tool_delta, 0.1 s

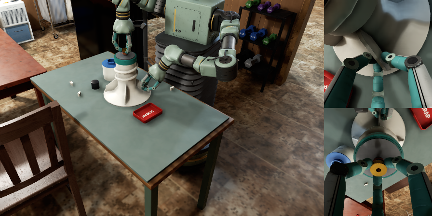R -157 538 1160, 0 100 0, -45 0 -89, 23, tips 0 -19 146, 18 10 146, -17 9 146. L -65 747 1153, -58 82 -1, -2 0 100, 0, tips 0 14 145, 5 -2 145, -4 -2 145. Base. Camera 1550, 2 61 80, 100 -3 0

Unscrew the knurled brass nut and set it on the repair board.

R500500499500500541504t500497500i503501500m498502500 L497500503500499500549t500467475i462521457m538522455 B500500500
